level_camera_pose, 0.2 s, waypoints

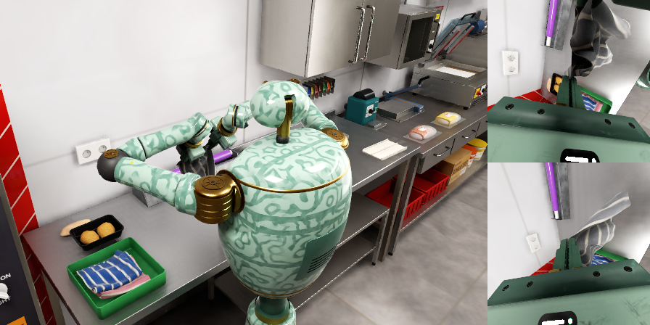R -107 681 1365, -47 76 44, 62 64 -45, 4. L -196 694 1287, -31 81 50, 56 58 -59, 2. Base. Camera 1105, 1 48 88, 100 -3 0
R473670591453576544562564455004 L451673572469581550556558441002 B500500500

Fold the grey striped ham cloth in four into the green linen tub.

R473669592450574545557567452005 L450671572458578547553563444001
